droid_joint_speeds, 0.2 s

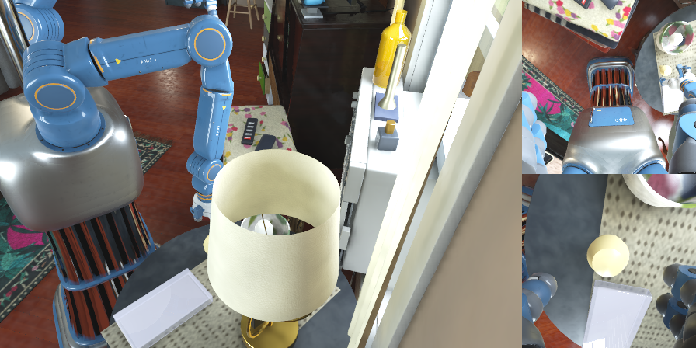R joints 10 70 -31 119 -38 -17 87, 293 -317 163, 0 0 -100, 34 -94 0, 89, tips 0 -57 116, 16 55 117, -16 55 117. L joints -36 30 -6 84 -15 77 125, 447 -6 668, 0 0 -100, 0 -100 0, 115, tips 0 72 116, 15 -71 117, -15 -71 117. Torso joints 273. Camera 21 -1048 1001, 39 66 -64, 86 -50 1

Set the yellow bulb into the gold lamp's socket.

[0.08, 0.26, 0.03, -0.21, 0.08, -0.05, -0.02, 0.31, 0.000, 0.013, 0.000, 0.000, -0.013, 0.000, 0.000, -0.016, 0.000, 0.00, 0.00, 0.00, 0.00, 0.00, 0.00, 0.00, 0.00, 0.000, 0.000, 0.000, 0.000, 0.000, 0.000, 0.000, 0.000, 0.000, 0.000]
